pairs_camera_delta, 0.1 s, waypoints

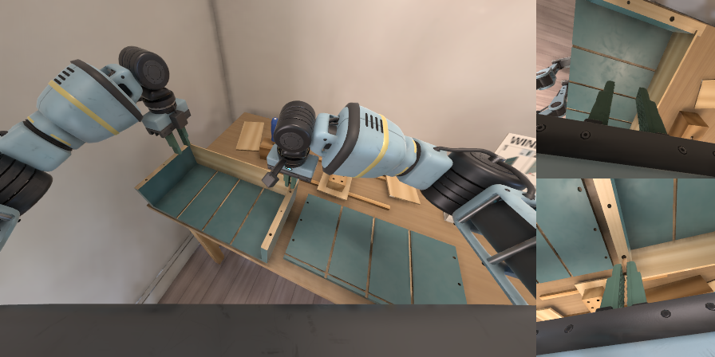R 64 13 509, 7 52 85, -91 -32 27, 6. L -259 -98 535, 0 64 77, 35 -72 60, 30. Base. Head 0 50. Camera 565, 0 -64 -77

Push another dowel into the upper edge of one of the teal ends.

R: position x=+7 y=+9 z=+20 rotation rx=+0.1 ry=-0.1 rz=-0.6 grip=-6 | L: position x=+0 y=+0 z=+0 rotation rx=-0.1 ry=-0.3 rz=+0.1 | base forward=+0 left=+0 turn_left=+0.0 | head pan=+0.3 tilt=+0.2
